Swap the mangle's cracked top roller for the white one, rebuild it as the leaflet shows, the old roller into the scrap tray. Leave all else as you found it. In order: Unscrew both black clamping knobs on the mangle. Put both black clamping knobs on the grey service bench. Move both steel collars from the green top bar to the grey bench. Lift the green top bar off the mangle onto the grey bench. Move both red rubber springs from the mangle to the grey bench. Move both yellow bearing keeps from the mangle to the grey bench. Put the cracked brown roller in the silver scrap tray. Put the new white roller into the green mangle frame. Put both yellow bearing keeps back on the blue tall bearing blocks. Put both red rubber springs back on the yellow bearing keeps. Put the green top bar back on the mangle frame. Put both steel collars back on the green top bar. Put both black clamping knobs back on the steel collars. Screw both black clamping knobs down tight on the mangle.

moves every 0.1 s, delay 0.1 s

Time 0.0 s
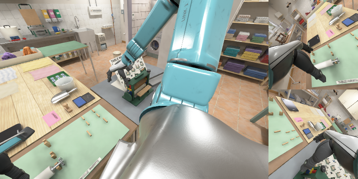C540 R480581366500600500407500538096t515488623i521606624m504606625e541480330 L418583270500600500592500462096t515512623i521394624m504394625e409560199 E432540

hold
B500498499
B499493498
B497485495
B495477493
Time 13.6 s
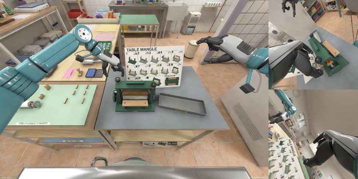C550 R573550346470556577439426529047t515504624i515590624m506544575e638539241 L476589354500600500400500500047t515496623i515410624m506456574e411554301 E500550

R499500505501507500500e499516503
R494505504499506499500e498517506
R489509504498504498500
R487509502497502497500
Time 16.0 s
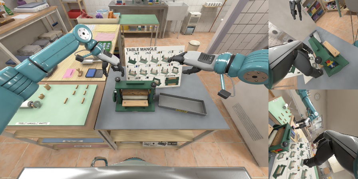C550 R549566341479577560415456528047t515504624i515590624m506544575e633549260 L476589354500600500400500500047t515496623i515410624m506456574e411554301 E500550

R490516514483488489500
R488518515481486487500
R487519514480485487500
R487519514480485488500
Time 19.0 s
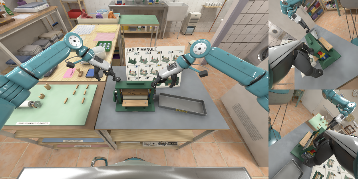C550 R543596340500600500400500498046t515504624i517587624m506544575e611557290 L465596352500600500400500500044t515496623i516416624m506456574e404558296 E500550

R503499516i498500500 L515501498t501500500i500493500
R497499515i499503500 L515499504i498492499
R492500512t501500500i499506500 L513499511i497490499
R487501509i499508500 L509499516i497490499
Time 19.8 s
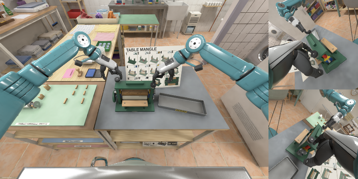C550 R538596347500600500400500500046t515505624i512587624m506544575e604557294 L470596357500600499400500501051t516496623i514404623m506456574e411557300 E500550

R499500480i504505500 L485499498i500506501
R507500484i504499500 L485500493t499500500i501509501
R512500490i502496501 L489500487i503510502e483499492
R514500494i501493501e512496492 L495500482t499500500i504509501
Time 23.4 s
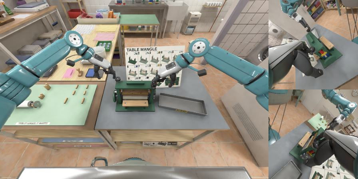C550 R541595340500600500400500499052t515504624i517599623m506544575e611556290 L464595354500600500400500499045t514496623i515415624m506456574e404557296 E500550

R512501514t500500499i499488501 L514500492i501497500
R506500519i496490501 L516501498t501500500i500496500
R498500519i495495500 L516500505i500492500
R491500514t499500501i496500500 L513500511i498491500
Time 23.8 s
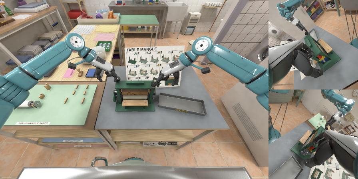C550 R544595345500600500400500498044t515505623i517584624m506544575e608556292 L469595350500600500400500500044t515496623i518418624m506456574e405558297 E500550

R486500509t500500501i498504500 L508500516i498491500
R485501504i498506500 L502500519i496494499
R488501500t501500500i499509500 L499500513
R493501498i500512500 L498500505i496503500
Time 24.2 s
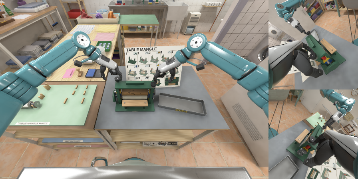C550 R540595348500600500400500499042t515505624i514580624m506544575e604556295 L472595355500600500400500501050t515495624i516405624m506456574e410557300 E500550

Ri501512500 Li498503500
Ri502509499 Li499505500
Ri503507499 Li500506500
Ri503504499 Lt499500500i500506500
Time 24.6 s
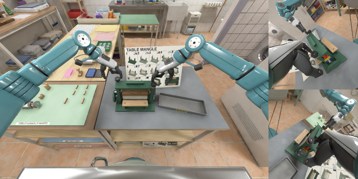C550 R539595348500600500400500500048t516504624i513591624m506544575e604556295 L472595356500600500400500500049t515496624i514406623m506456574e411557300 E500550

Ri503502500 Li500506501
Li501507501
Ri503499501 Li501508501
hold
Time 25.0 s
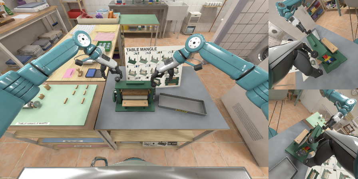C550 R539595348500600500400500500049t515504624i514593623m506544575e604556295 L472595356500600500400500500049t514495624i514407624m506456574e411557300 E500550

R496500494i503498501 L495500502i501509501
R492500489i503497500 L490500506
R492500485t499500500i503496500 L485500506i501510501
R497500482 L482500502i502511500
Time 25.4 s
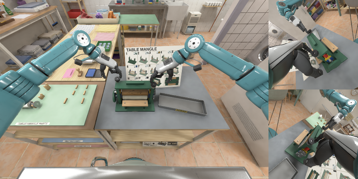C550 R537595346500600500400500500050t515504624i514594623m506544575e605556294 L470595358500600500400500500049t514496623i514407624m506456574e411557300 E500550

R504500482i503493501 L483500494i503511500
R511500485i502491501 L488500488
R516500492i501490501 L495500486i501501500
R518500499i500490501 L500500486i500496501
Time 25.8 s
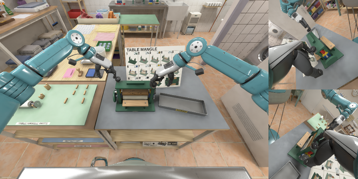C550 R539595340500600500400500499049t514504624i518594624m506544575e610557291 L464595356500600500400500500043t514496624i516418624m506456574e406558297 E500550

R516501506i500490501 L505500487t501500500i499493500
R512501512i498493500 L511500490e496499498
R506500515i497497500 L514500495i499494500
R500500515i498503500 L517500501i499491500
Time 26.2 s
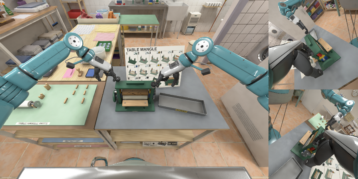C550 R544595343500600500400500499044t514504624i518583624m506544575e610556291 L466595350500600500400500500044t515496624i516418624m506456574e404557296 E500550

R494500514t501500500i498506500e489497509 L516500508i498489500
R489500511i498508500e489496509 L512500515i497488499
R484501505i498509499 L505500519i497490499
R482501498i498510499 L497500519i497497499
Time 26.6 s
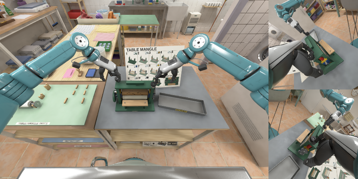C550 R541595348500600500400500499044t515504624i515582625m506544575e605555295 L472595353500600500400500501050t515496624i516406624m506456574e409557300 E500550

R484501490i500512499 L490500513i498501499
R489500484i501510499 L486499507i499504500
R497500481i503505500 L485499501i500505500
R504501482 L485499496t499500500i501508501
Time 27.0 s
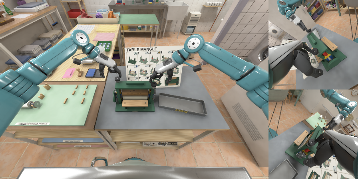C550 R536595344500600500400500499051t515504624i512596623m506544575e606556293 L468595358500600500400500500052t515496624i512402622m506456574e410556300 E500550

R509501486i504496501 L488499490i503510501
R514500491i503493501 L493500484t499500500i504510502
R517500497i502490501 L500500480i504507501
R518500504t499500500i500488501 L507500482i504502501
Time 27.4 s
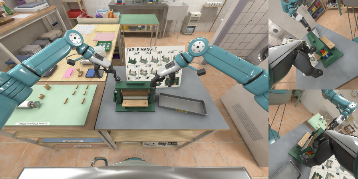C550 R540595340500600500400500499052t515504624i517599623m506544575e611556290 L464595354500600500400500499046t514496624i514414624m506456574e405557296 E500550

R514500512t498500500i499487501 L512500489
R508501517i498489501 L515502496t501500500i501498500
R500500518 L516501502i500495500
R493501515i498499500 L514500508i499493500
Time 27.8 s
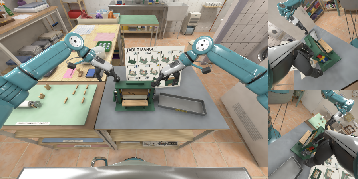C550 R544595344500600500400500498044t514504624i518584624m506544575e608556292 L468595350500600500400500500044t514496624i518418624m506456574e405558297 E500550

R488500510i497503500 L510499513i498491500
R485501505t502500500i497505500 L504500519i496491500
R484502498i498509500 L497500520i495496499
R485502490i499510500 L490500516
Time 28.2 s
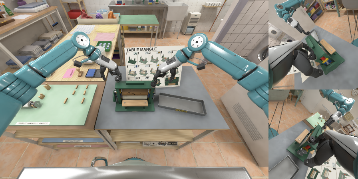C550 R539595348500600500400500499043t514504624i514581624m506544575e604556295 L472595355500600500400500501050t515496624i517405624m506456574e410557300 E500550

R490501484i500509500e505499497 L485499508i497504500
R496501480i502504500 L484499501i499506500
R505500483i503499500 L484499495i500508501
R511501487i503496501 L487500490i503510501
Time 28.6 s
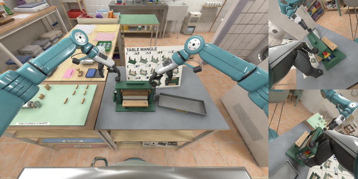C550 R536595342500600500400500499051t515504624i513596623m506544575e607556292 L467595358500600500400500500050t515496624i511404623m506456574e409557299 E500550

R515500492i502493501 L492500484t499500500i503509501
R517500498i501491501 L500500482i503503501e487500493
R517501506t499500500i499491500 L507500486
R513501513i498493500 L511501491i501498500
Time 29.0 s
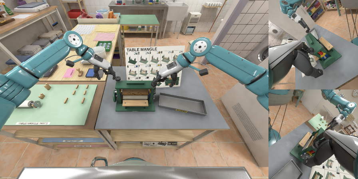C550 R542595340500600500400500498048t515504624i518591624m506544575e611556290 L464595352500600501400500500044t514496624i515416624m506456574e403557296 E500550

R508500515i498497500 L513501496t501500500i500494500
R505499513i498501500 L515500502i500492500
R505493510 L514500508i499491499
R504486509t501500500i499503500 L511500514i498493499
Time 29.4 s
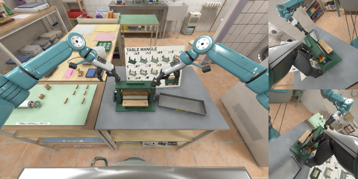C550 R545594345500600500400500499046t514504624i515586624m506544575e609555292 L470595350500600500400500501046t515496624i518413625m506456574e406558298 E500550

R492489505i500503500 L503500518
R473499498 L496501517i497501500
R463504494 L491501512i498503500
R464503493e487499509 L487500508i499505501
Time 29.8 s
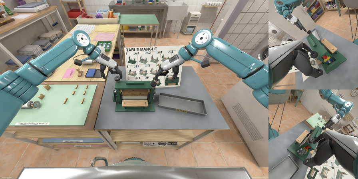C550 R539591346500600500400500499047t515504624i515589624m506544575e604555295 L471595357500600500400500500050t515496624i514404623m506456574e411556300 E500550

R473501495e490498507 L484500502i501507501
R484500496 L484500496t499500500i502508501
R493501498 L488500489i503506501
R498500499 L494500484i503503500
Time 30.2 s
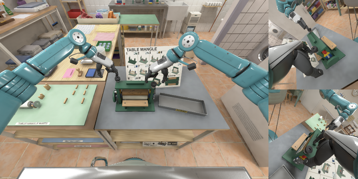C550 R529592344501600500400501499047t515504624i515589624m506544575e601554297 L465595357500600500400500499046t515496624i513412624m506456574e407556298 E500550

L501500484
L506500486i501498500
L511500490t501500500i501496500
L514500494i500494500
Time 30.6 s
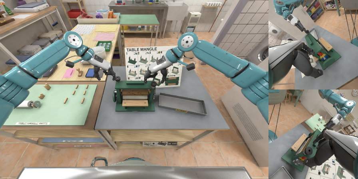C550 R529592344500600500400500499047t515504624i515589624m506544575e601554297 L465595351500600500400500500044t514496624i516417624m506456574e404558296 E500550

L517500498i499493500
L517499500i498493500
L514494500
L511486500i499499500
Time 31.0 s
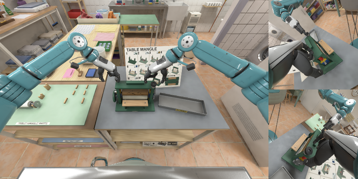C550 R529592344500600500400500499047t515504624i515589624m506544575e601554297 L472594350500600500400500500048t515496624i516409624m506456574e406558297 E500550

L510488503i500501500e507491506
L511498507i500502500
L511504510
L511504511
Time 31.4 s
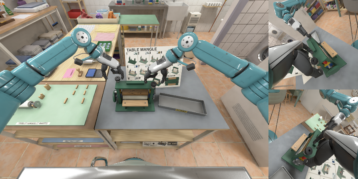C550 R529592344500600500400500499047t515504624i515589624m506544575e601555297 L476592352500600500400500500047t515496624i515410624m506456574e411556300 E500550

L508501508
L505500504
L502500502
hold
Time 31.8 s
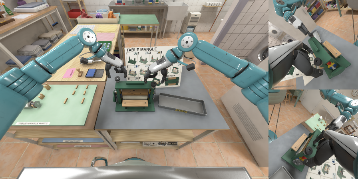C550 R529592344500600500400500499047t515504624i515589624m506544575e601555297 L479592355500600500400500500047t515496624i515410624m506456574e414556302 E500550

hold
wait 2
Rt500502498i500497495 Lt500499498i500503495
Rt500506492i500492486 Lt500495492i500509486
Rt501511483i501489484 Lt501489484i501511484
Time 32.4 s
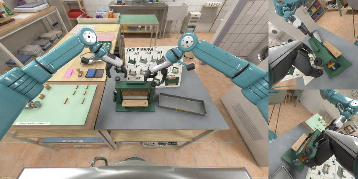C550 R529592344500600500400500499042t515507621i515584619m506544575e601555297 L479592355500600500400500500043t515494621i515416619m506456574e414556302 E500550

Rt501510485i500496492 Lt501490485i501506490
Rt500503492i501497495 Lt500496492i501503495
Rt499500500i500501500 Lt499500500i500499500
Rt499504501i501494497m500500498 Lt499496500i500505497m500500498
Rt500502498i500499499m500500499 Lt500498498i500501499m500500499
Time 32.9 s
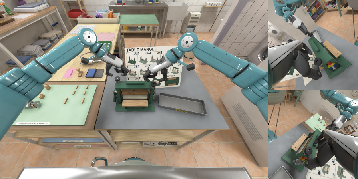C550 R529592344500600500400500499031t516515609i516578608m506544575e601555297 L479592355500600500400500500031t516485609i516422608m506456574e414556302 E500550

Rt500505498i500496499m500500499 Lt500495498i500505498m500500499
Rt501511496i501491497m500500497 Lt501491497i501509498m500500497
R500501500t500499499i500501500m500500501 L500501500t500501499i500499501m500500501
R500505500 L500506500
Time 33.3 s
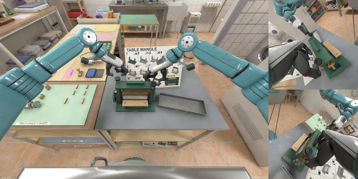C550 R529592344500600500400500499019t516523606i517570606m506544572e601555297 L479592355500600500400500500020t516478606i517430606m506456572e414556302 E500550

R500510500500501500500 L500511500
R499515500 L500514500
R500516501 L500515501
R500512500 L500512500
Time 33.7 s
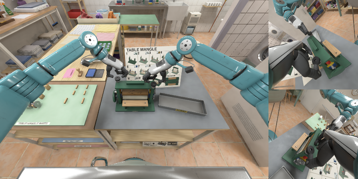C550 R529597344500600500400500500027t516518606i516576607m506544574e601557296 L479597355500600500400500500027t516483606i516424608m506456574e414558301 E500550

R500507500 L500507500
R500503500 L499503500
hold
L500500500
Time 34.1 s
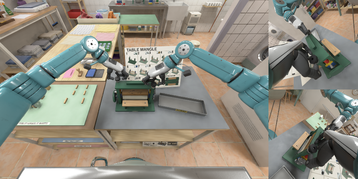C550 R529600344500600500400500500027t516517606i516576607m506544575e601558296 L479600355500600500400500500027t516483606i516424608m506456574e414559301 E500550

hold
Li500501500
Rt500505500i500495500 Lt501495500i501505500
hold
Rt501504500 Li500505500
Rt501502500i501495500 Li500505500
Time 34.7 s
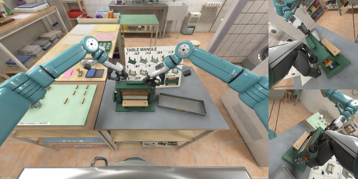C550 R529600344500600500400500500021t516522606i517571607m506544575e601558296 L479600355500600500400500500021t517478606i517429608m506456574e414559301 E500550

Lt500499500i500505500
Rt500501500i500496500 Lt500499500i501505500
Rt500503500i500496501 Lt500498500i500501500
Rt500504500i500496501 Lt500498499i500502499m500500499
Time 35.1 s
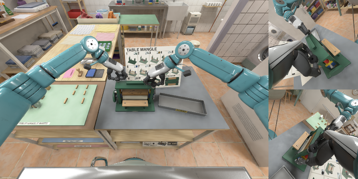C550 R529600344500600500400500500017t517523606i517567608m506544574e601558296 L479600355500600500400500500018t517477607i517433608m506456574e414559301 E500550

Rt500501500i500499500 Lt500495498i500504498m500500497
Rt500501499i500498498m500500499 Lt500494498i501507497
Rt500504498i501495497m500500497 Lm500500497
Rt500507498i501493497 Lt500494498i501508497m500500497
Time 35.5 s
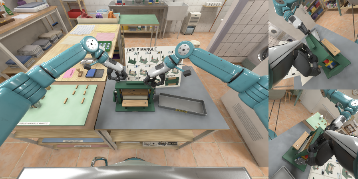C550 R529600344500600500400500500015t517525606i517566607m506544573e601558296 L479600355500600500400500500016t517475606i517433607m506456571e415559301 E500550

Rm500500497 Lt500495499i501507498m500500497
Rt501507498i501492497m500500497 Lt501497499i501505499m500500497
R500496500m500500497 L500496500t500498499m500500497
R500490500m500500497 L500491500i501504499m500500497
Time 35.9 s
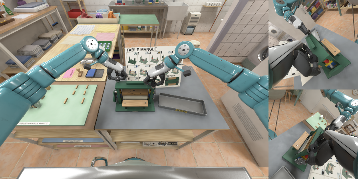C550 R529599344500600500400500500014t517526606i517566607m506544569e601558296 L479599355500600500400500500015t517475607i517433608m506456567e414559301 E500550

R500485500m500500497 L500485500
R500482499 L500481500m500499499
R505483495m500500497 L497483494
R513487489 L493488485
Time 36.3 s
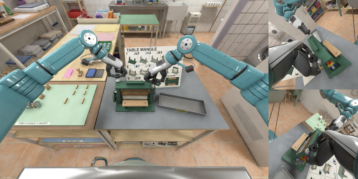C550 R530592343500600500400500500014t517526606i517566607m506544566e602555296 L479592354500600500400500500016t517475607i518433608m506456565e413557301 E500550

R523493479m500500497 L486494473
R532500471 L480499462i501506498e462503478
R537503466 L476502455i501506497m500500499e458503472
R538504464m500501499 L476503452t500497499i501507497m500500498e460502469
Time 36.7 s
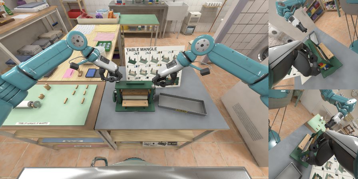C550 R542591332500600501400500500014t518526606i517566607m506544564e615555286 L471591339500600501400500500016t517475607i518433608m506455565e399557293 E500550

R539506464 L476506452t500496499i501508497
R538509465 L476509454t500495498i501508497
R533520470 L479520461t500494498i501509497m500500499
R525534478 L484534470
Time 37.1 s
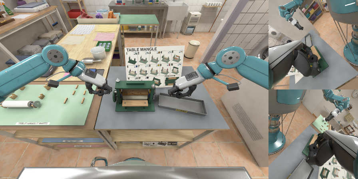C550 R557596318500600501400500500014t518526606i517566607m506545563e628553269 L462596321500600501400500500016t517475607i517433608m506455563e384558278 E500550

R517545485 L490546480
R511550491e504507487 L494551487t500495498i501507497
R507552493500500500500e500510493 L495552490499500500500t500498499i501505498
R507552494e498513496 L495552491i501504498
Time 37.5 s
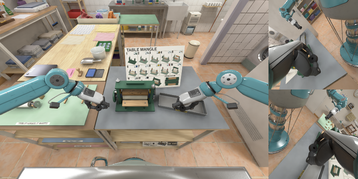C550 R563616313500600500400500500014t518526606i517566607m506545563e630556262 L458616314500600500400500500016t517475607i517433608m506455563e381564270 E500550

R506552494 L496551492t500497499i501505498
R505549495 L497549494t499496498i501506497
R503542497 L498541496i501507497
R501532499 L499531498t499495498i501508497
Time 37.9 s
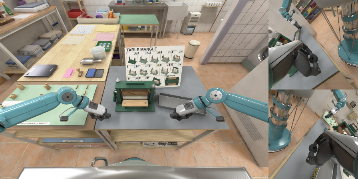C550 R565637311500600500400500500014t518526607i517566607m506545563e628563262 L457636311500600499400500500016t517475607i517433608m506455563e383571267 E500550

R500521500 L500521500t500494498
R500512500 L500513500
R500506499 L500506500
R500502500
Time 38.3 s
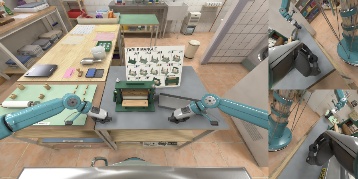C550 R565643311500600500400500500014t518526607i517566607m506545563e627566262 L457643311500600500400500500016t517475607i517434608m506455563e385574266 E500550

hold
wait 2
R500503500 L500504500
R501507500 L500508501e501500502
R501511500 L500511501501500500500
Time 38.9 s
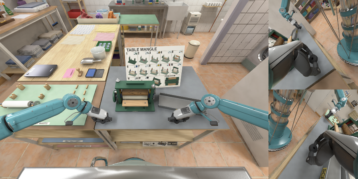C550 R565644311500600500400500500014t518526607i517566607m506545563e627567262 L457644311500600500400500500016t517475607i517434608m506455563e385574267 E500550

R500511501 L500511501
R500509500 L500510500
R500506500 L500506500
L500503500
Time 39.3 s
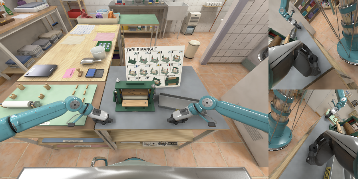C550 R565648311500600500400500500014t518526607i517566607m506545563e625569263 L457648311500600501400500500016t517475607i517434608m506455563e386576267 E500550

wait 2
Rt500503499i501496499 Lt500497499i501504499
Rt500500499i500499500 Lt500500501i500501500
Rt500499500i500501500 Lt500501500i500499500
Rt500498500i500501500 Lt500502500i500499500
